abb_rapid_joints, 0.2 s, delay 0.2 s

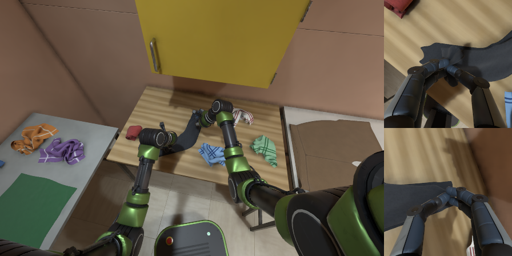R joints 0 20 83 31 -93 19, 700 -135 853, 72 23 -65, 66 -53 54, 0, tips 0 -5 142, 12 5 144, -12 7 145. L joints -20 4 108 19 -78 115, 547 60 851, 35 19 -92, 21 -97 -12, 0, tips 0 6 143, 12 -6 145, -12 -7 145. Torso joints 600. Base. Head -9 54. Camera 106 -11 1595, 57 -9 -82, -15 -99 0
T_ROB_R: MoveAbsJ [0.3,19.6,83.0,31.0,-93.5,19.0], vmax, fine, tool0;
T_ROB_R: g_MoveTo 0.0;
T_ROB_R: Set_thumb [0.0,-5.0,142.2];
T_ROB_R: Set_index [11.5,4.5,143.9];
T_ROB_R: Set_middle [-11.5,7.4,144.8];
T_ROB_L: MoveAbsJ [-19.9,4.2,108.2,18.5,-78.3,114.7], vmax, fine, tool0;
T_ROB_L: g_MoveTo 0.0;
T_ROB_L: Set_thumb [0.0,6.2,142.9];
T_ROB_L: Set_index [11.5,-6.0,145.1];
T_ROB_L: Set_middle [-11.5,-6.6,145.0];
Set_torso [599.7];
Set_base [0.0,0.0,0.0];
Set_head [-8.7,54.5];

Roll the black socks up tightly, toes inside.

T_ROB_R: MoveAbsJ [-0.7,22.6,77.6,29.6,-94.3,20.3], vmax, fine, tool0;
T_ROB_R: g_MoveTo 0.2;
T_ROB_R: Set_thumb [0.0,-1.3,140.5];
T_ROB_R: Set_index [11.5,3.0,143.2];
T_ROB_R: Set_middle [-11.5,3.0,143.1];
T_ROB_L: MoveAbsJ [-17.0,6.1,104.0,22.9,-79.5,113.7], vmax, fine, tool0;
T_ROB_L: Set_thumb [0.0,-0.7,139.8];
T_ROB_L: Set_index [11.5,-1.0,142.8];
T_ROB_L: Set_middle [-11.5,0.3,142.1];
Set_base [0.2,0.0,0.0];
Set_head [-8.7,54.4];
